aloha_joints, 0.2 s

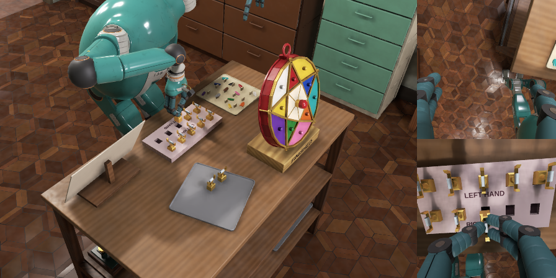R joints 126 96 -87 136 -75 83 -15, 376 -257 94, 1 -1 -100, -17 -99 0, 0, tips 0 -10 145, 12 7 146, -12 8 146. L joints 114 115 -60 122 -62 103 -51, 362 379 211, 1 0 -100, 0 -100 0, 126, tips 0 75 145, 12 -74 147, -12 -74 147. Torso joints 362. Base. Camera 1063 -1255 1090, -35 64 -68, 87 50 2
[1.997, 2.000, -1.040, 2.121, -1.082, 1.801, -0.882, 1.00, 0.000, 0.075, 0.145, 0.012, -0.074, 0.147, -0.012, -0.074, 0.147, 2.195, 1.675, -1.515, 2.367, -1.308, 1.449, -0.258, 0.00, 0.000, -0.010, 0.145, 0.012, 0.007, 0.146, -0.012, 0.008, 0.146, 0.362, 0.000, 0.000, 0.000]

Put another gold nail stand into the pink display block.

[1.997, 2.000, -1.040, 2.121, -1.082, 1.801, -0.883, 1.00, 0.000, 0.075, 0.145, 0.012, -0.074, 0.147, -0.012, -0.074, 0.147, 2.171, 1.669, -1.522, 2.375, -1.330, 1.425, -0.257, 0.00, 0.000, -0.002, 0.142, 0.012, 0.002, 0.144, -0.012, 0.003, 0.143, 0.362, 0.000, 0.000, 0.000]
